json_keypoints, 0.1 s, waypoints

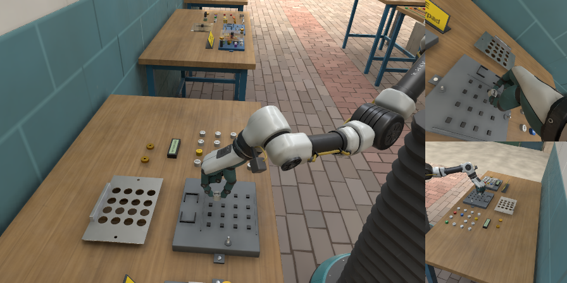R 657 -233 72, -1 0 -100, 83 -55 -1, 7, tips 15 31 124, 15 61 125, 7 45 63, -10 42 56, -22 41 51. Base. Camera 914 244 608, -37 -73 -58, -90 44 2
{"arm": {"points": [658.3, -233.1, 191.8, 645.8, -225.4, 71.9, 668.4, -240.3, 71.7], "thumb": [14.9, 31.0, 124.2], "index": [15.5, 61.2, 125.5], "middle": [6.9, 45.2, 63.2], "ring": [-10.0, 42.0, 56.2], "little": [-21.7, 41.3, 51.2]}, "base": [0.0, 0.0, 0.000]}

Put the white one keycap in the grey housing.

{"arm": {"points": [687.8, -199.9, 188.6, 679.5, -194.6, 68.6, 696.1, -205.9, 68.7], "thumb": [15.8, 43.1, 120.7], "index": [17.2, 50.5, 122.0], "middle": [6.9, 44.8, 63.2], "ring": [-10.5, 41.5, 56.7], "little": [-21.3, 41.1, 51.7]}, "base": [0.2, 0.4, 0.000]}
